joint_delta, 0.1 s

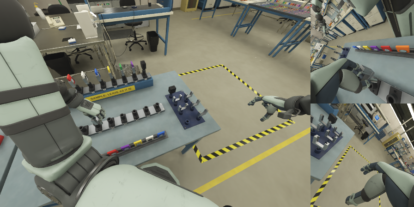R joints 157 48 14 104 27 -18 -59, 524 -330 191, -1 0 -100, 93 36 -1, 73, tips 12 -3 104, 20 82 105, 5 82 105, -9 34 56. L joints 155 10 -70 132 -54 -44 -115, 250 369 151, -2 13 -99, -26 96 13, 12, tips 13 -27 104, 18 -52 106, 3 -51 105, -11 -49 102. Torso joints 714. Base. Head 20 54. Camera 123 24 599, 56 20 -81, 34 -94 0

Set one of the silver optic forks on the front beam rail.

R500500500500500500500501t501500500i500500500m500501500r500500500 L500566409441472482517488t499490497i500508498m500503498r500501500 B500500500
